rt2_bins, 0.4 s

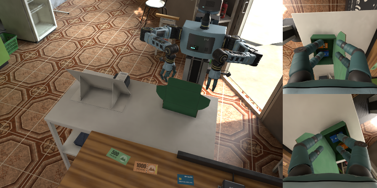R 503 -149 1068, 4 -1 -100, -88 48 -4, 36, tips 19 -26 131, 19 26 131, -19 26 131, -19 -26 131. L 540 141 1111, 8 0 -100, 100 -1 8, 29, tips 18 23 131, 19 -23 131, -19 -23 131, -19 23 131. Base. Camera 1683 69 2022, -69 -24 -68, -34 94 2

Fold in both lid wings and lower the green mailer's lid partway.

0 155 112 151 124 124 198 199 128 132 127 128 122 126 128 122 126 128 134 126 160 121 117 128 121 128 187 128 128 128 128 128 128 128 128 128 128 128 128 128 128 128
